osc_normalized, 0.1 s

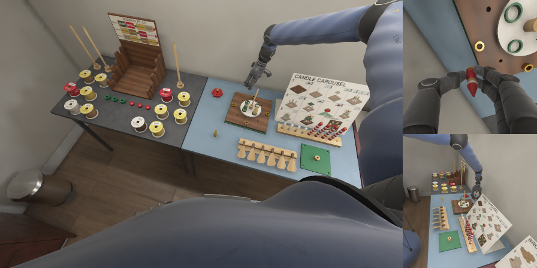R 913 -447 94, 8 7 -99, -60 80 1, 12, tips 0 -18 176, 15 16 178, -15 16 178. Base. Camera 123 -16 931, 48 -6 -88, -12 -99 0

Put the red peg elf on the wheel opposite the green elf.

[-0.067, -0.008, 0.016, -0.003, 0.008, 0.208, 1.00, 0.000, 0.000, 0.000, 0.000, 0.000, 0.000, 0.000, 0.000, 0.000, 0.000, 0.000, 0.000]
